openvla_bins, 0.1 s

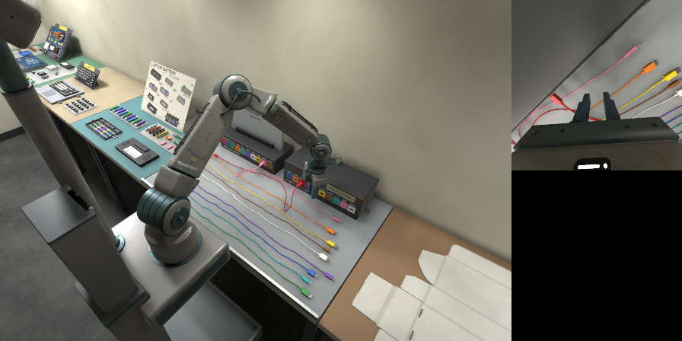R 223 87 1120, 1 75 66, 22 64 -74, 24. Base. Camera 890, -1 -75 -66

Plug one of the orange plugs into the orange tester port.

133 134 122 129 140 137 55 128 128 128
